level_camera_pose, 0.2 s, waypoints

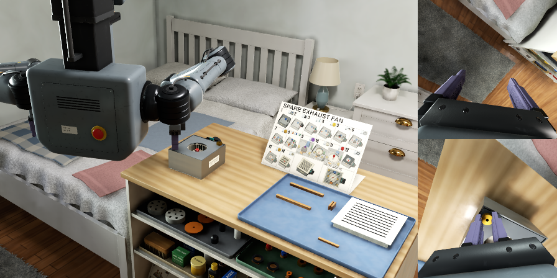R -134 892 1763, 0 100 0, -9 0 100, 22. L -672 823 1708, 0 100 1, 98 0 -22, 94. Base. Camera 1004, 1 44 90, 100 -2 0
R467723691500600500491500600022 L332706677500600501598500478094 B500500500

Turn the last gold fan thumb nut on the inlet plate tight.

R467723691500600500534500594000 L332706677500600501598500479094
